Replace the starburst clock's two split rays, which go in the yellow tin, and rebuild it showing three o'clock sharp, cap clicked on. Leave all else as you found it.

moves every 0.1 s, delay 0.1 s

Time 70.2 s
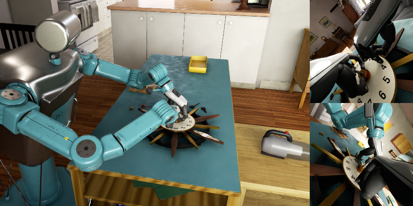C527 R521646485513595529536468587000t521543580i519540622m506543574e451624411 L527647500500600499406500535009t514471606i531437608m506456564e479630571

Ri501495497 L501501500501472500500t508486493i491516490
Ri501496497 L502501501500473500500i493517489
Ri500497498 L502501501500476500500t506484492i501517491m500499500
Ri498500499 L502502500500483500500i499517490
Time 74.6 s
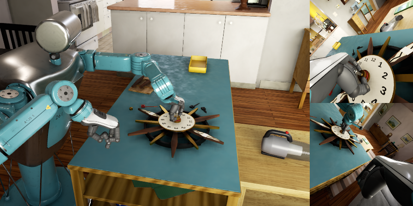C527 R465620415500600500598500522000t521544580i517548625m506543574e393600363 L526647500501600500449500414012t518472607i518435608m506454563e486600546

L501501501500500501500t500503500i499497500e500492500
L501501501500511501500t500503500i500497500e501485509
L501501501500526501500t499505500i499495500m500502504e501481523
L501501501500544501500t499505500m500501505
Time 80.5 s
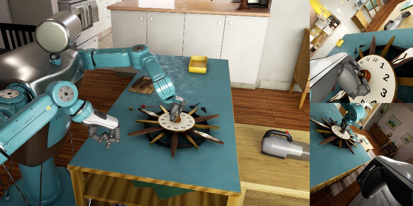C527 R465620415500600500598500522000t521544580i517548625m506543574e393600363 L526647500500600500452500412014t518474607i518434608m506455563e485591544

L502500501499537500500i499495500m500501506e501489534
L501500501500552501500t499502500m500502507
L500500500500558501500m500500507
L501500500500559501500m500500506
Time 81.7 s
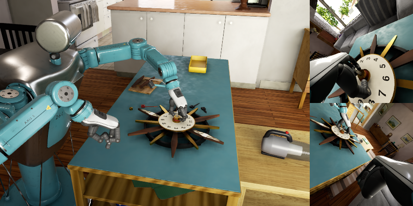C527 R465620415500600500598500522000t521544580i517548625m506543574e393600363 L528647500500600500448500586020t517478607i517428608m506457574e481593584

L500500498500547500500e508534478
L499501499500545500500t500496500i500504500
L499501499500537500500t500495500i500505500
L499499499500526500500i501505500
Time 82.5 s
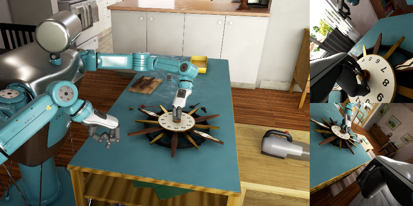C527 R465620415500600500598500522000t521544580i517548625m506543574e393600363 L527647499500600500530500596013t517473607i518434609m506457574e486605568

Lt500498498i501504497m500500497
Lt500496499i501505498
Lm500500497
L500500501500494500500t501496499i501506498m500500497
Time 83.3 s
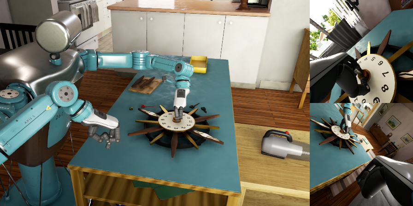C527 R465620415500600500598500522000t521544580i517548625m506543574e393600363 L528647499500600501501499600011t518472606i518435608m506457568e484605574

L500500502500452500500e492484524
L499500502499453500500m500500497
L499500501499453500500e498492505
L499500501500453499500
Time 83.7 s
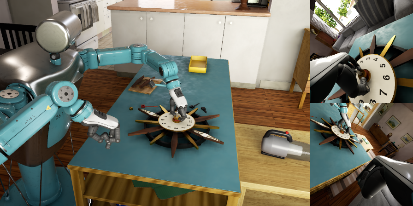C527 R465620415500600500598500522000t521544580i517548625m506543574e393600363 L527647500499600500438499578011t517472606i518435608m506457565e482599584

L499500501500451499500m500499498
L499500501500446499500
L499500500500442499500e511495460
L499500500500440499500
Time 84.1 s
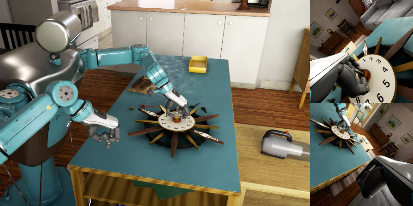C527 R465620415500600500598500522000t521544580i517548625m506543574e393600363 L527647500499600500401499515011t517472606i518436608m506456563e484598578

L499499500501440499500
L499500499501440500500e505491443
L499500499501444500500t501497499i501504499e500478445
L500499500501457500500t500499500i500501500e496476458
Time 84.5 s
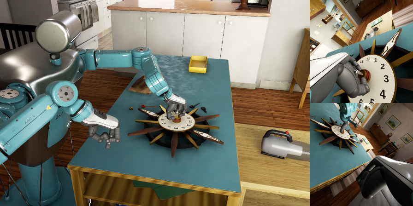C527 R465620415500600500598500522000t521544580i517548625m506543574e393600363 L526647500500600499424499435011t517472607i518436607m506456563e487597557

L500499500501472500500t500501500i500499500e495483472
L500500501500484500500t500502500i500498500
L501500501500494500500t500503500i500498500e498494494
L501500501500507500500t500503500i500497500
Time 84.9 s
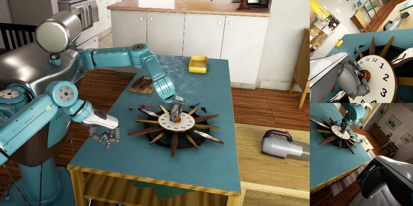C527 R465620415500600500598500522000t521544580i517548625m506543574e393600363 L526647500500600499453500412013t516474607i518435608m506456563e485590544

L501500500500521500500t500505500i499494500m500501503
L501501501500539501500t500505499m500501506
L501500501500553501500t500502499m500501509
L501500500500558500500m500500508
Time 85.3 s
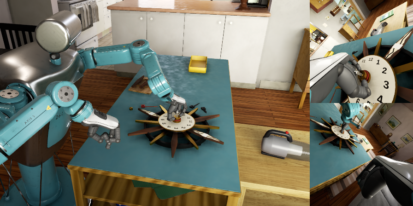C527 R465620415500600500598500522000t521544580i517548625m506543574e393600363 L527647500500600500422500438021t517479607i517429608m506457567e486587551

L501500499500559500500
L501500499500559501500t500499500m500499503e491502552
L501500500499558501500
L501500500499553501500m500500501
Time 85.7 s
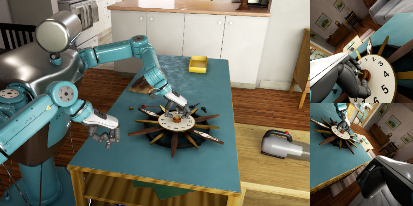C527 R465620415500600500598500522000t521544580i517548625m506543574e393600363 L527647500499600501402499519021t517478606i517429608m506456573e484587572

L501500499499548500500e493507523
L502500499499545500500
L502500499499543500500
L501500499500542500500
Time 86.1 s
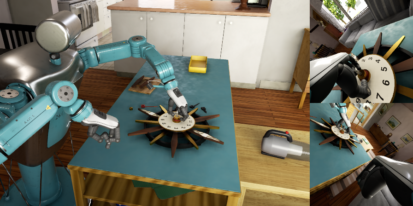C527 R465620415500600500598500522000t521544580i517548625m506543574e393600363 L527647500500600500437499578020t517478606i517429608m506457574e481590583

L501500499500543500500e506527489
L500500498500546500500e509535478
L499501499500545500500t501496500i500504500
L499501499500536500500t501495500i500505500
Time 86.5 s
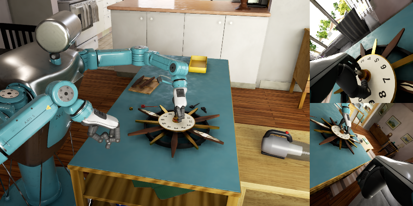C527 R465620415500600500598500522000t521544580i517548625m506543574e393600363 L528647499500600500495500600020t517478606i517429608m506457574e483601579

L499499499500526500500i500505500
L500500500500515500500t500497500i500505500
L501500500500508500500i501505500
Lt500498500i500503500
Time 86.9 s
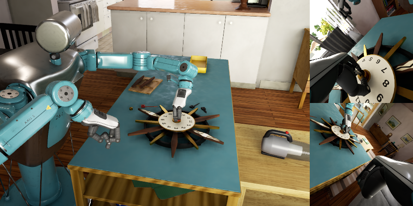C527 R465620415500600500598500522000t521544580i517548625m506543574e393600363 L527647499499600499528501596012t517473606i517434608m506457574e486604569

Lt500501500i500501499
Lt500500499i500503498
Lt500498498i501505497m500500497
Lt500496498i501506497
L500500501500494499500m500500497
L500500501500486499500t500496499i501507498m500500497
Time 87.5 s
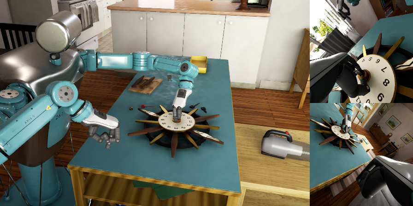C527 R465620415500600500598500522000t521544580i517548625m506543574e393600363 L527647499500600500530500596011t517472606i518435608m506457572e486604568

L500500502501472500500m500500497
L501500502501459500500m500500497
L500501502500453500500m500500497
L500501502499453500500e492485524
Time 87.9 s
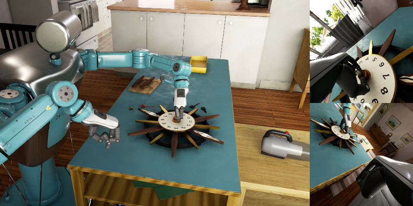C527 R465620415500600500598500522000t521544580i517548625m506543574e393600363 L528647499500600502492498600010t517471606i517435608m506457568e484603577

L499501502499455500500m500500497
L499501502499455500500e498491505
L499501502500453500500
L499501501500451499500m500499498
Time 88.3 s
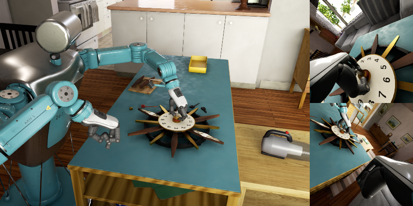C527 R465620415500600500598500522000t521544580i517548625m506543574e393600363 L527647500499600500433499574010t518471606i517435608m506456565e482598584

L499500501500446499500
L499500501500442499500
L499500501500440499500e510496453
L499500500500440499500
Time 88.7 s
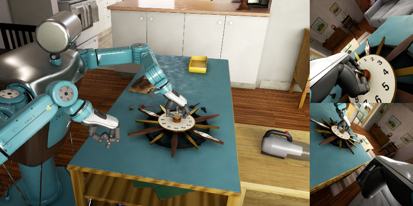C527 R465620415500600500598500522000t521544580i517548625m506543574e393600363 L527647500499600500400499506010t518471606i518436608m506456563e485597573

L499500500500440500500e504491445
L499500500500444500500t500497499i501505498e499479448
L499500500501457500500t500499500i500501500e496478458
L500499501501471499500t500501500i500499500
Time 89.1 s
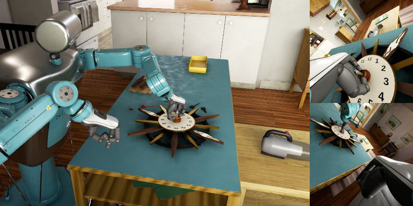C527 R465620415500600500598500522000t521544580i517548625m506543574e393600363 L526647500499600499430499429011t518472606i518436608m506455563e486592551

L501500501500484499500t500502500i500498500e497494486
Lt500502500i500498500
L501500500500506500500t500503500i500497500e499491503
L501501500500519501500t499506500i499494500m500501502
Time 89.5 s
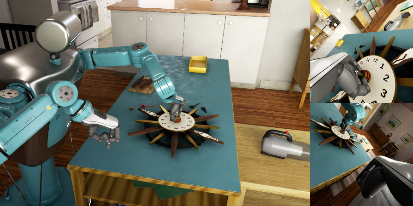C527 R465620415500600500598500522000t521544580i517548625m506543574e393600363 L526646500501600500453500412014t518474607i518434608m506455563e485588543

L501501501499537501500t499506499i499495499m500501506
L501500501499552501500t499503499
L501500500500558500500t500499500m500500508
L501500499500559500500m500500506e494497554
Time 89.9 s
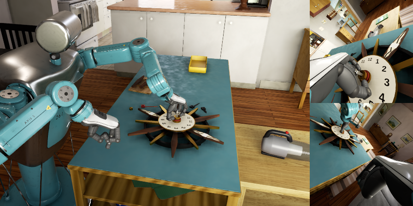C527 R465620415500600500598500522000t521544580i517548625m506543574e393600363 L527647500499600500417500444022t517480606i517429608m506457568e485585556

L501500499499560501500
L501500500499559501500
L501500500499554500500e491508536
L501500499499548500500
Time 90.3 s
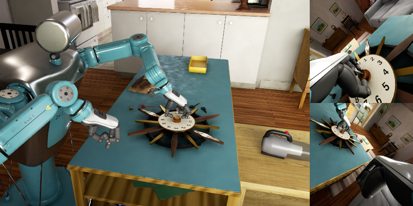C527 R465620415500600500598500522000t521544580i517548625m506543574e393600363 L527647500499600501404499527020t517478607i517429608m506457574e483586576

L502499499499545500500
L502500499500543500500
L501500499500542500500
L501500498500543500500e506531490
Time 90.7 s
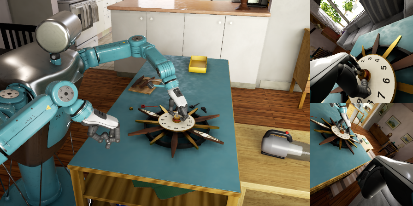C527 R465620415500600500598500522000t521544580i517548625m506543574e393600363 L527647500500600501442499581020t517478607i517429608m506457574e481590583

L500500498500547500500e509541479
L499501499500546501500t500497500i500504500e509534469
L499501500500538500500t500496500i500505500
L499499499500526499500t500496500
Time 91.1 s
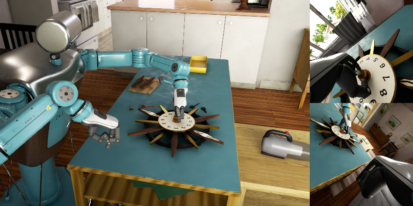C527 R465620415500600500598500522000t521544580i517548625m506543574e393600363 L528647499499600500502500600019t517477607i517429608m506457574e484604576

L500500499500515500500t500497500i500505500
L501501500500508500500t500498500i500505500
Lt500503500i500501500
Lt500501499i500502499
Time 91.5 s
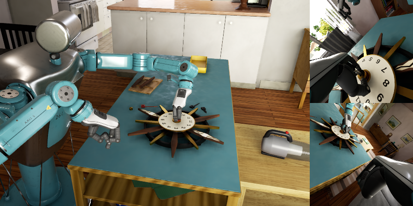C527 R465620415500600500598500522000t521544580i517548625m506543574e393600363 L527646499500600500529500596013t517473607i517434608m506457574e486605568

Lt500498498i501503498m500500497
Lt500495498i501505497
Lm500500497
L500500501500494500500t501496499i501506498m500500497
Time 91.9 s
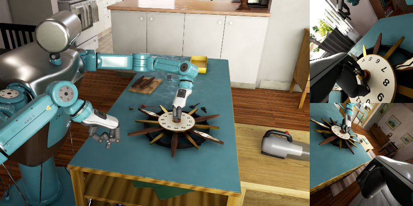C527 R465620415500600500598500522000t521544580i517548625m506543574e393600363 L527647499500600500529500596012t517473605i518435607m506457572e486605568

L500500501500486500500m500500497
L500500501500473500500m500500497
L500500502500460500500i501507498m500500497
L500500502500453500500t500497499m500500497e490488533
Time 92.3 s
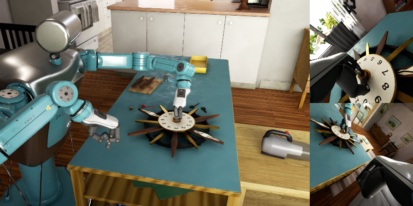C527 R465620415500600500598500522000t521544580i517548625m506543574e393600363 L528647499500600501509499600011t518472606i518435607m506457568e484605574

L500500502500452500500i501506498m500500497
L499500501499453500500
L498500501499452499500i501506498m500499498e499494504
L499500501500451499500
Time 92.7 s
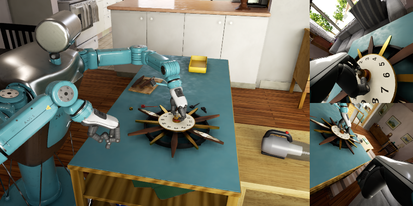C527 R465620415500600500598500522000t521544580i517548625m506543574e393600363 L528647500499600501445499583011t517472606i518435608m506457565e481600584

L499500500500449500500
L499500500500445499500
L499500500500441499500e511495460
L499499500500440499500
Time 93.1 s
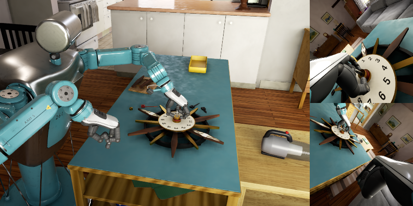C527 R465620415500600500598500522000t521544580i517548625m506543574e393600363 L527647500499600500403499524011t517472606i518436608m506456564e484599577

L499500499500440499500e508496446
L499500499501440500500e504484442
L500500499501445500500t500498499i500503499e499474446
L500499500501458499500t500499500i500501500e496477458
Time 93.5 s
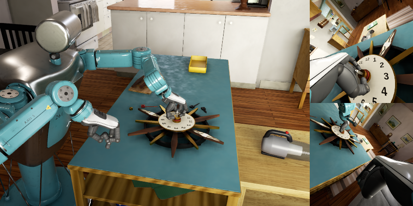C527 R465620415500600500598500522000t521544580i517548625m506543574e393600363 L526647500499600499419499442011t517472606i518436608m506456564e487596556

L501499500501473499500t500501500i500499500e495485472
L501500501501485500500t500502500i500499500
L501500501500495501500t500503500i500498500e499494494
L501501501500507501500t501503500i500497500
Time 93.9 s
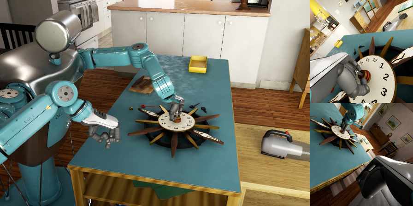C527 R465620415500600500598500522000t521544580i517548625m506543574e393600363 L526646500501600500452500412013t516473607i517435608m506456564e485589544

L501500501500522500500t500505500i499494500m500501503
L501500501500541500500t500505500m500500506
L501500501500554501500t500504499m500501507
L501500500500559501500t500500499m500500506
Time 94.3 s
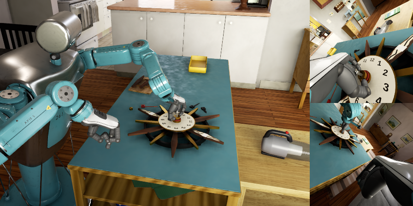C527 R465620415500600500598500522000t521544580i517548625m506543574e393600363 L527646500500600500427500431020t517478607i517429608m506456566e486586551

L501500500500559501500t500498500m500500505
L501500499500559500500e491502549
L501500499499557500500
L501500499499552501500m500500501
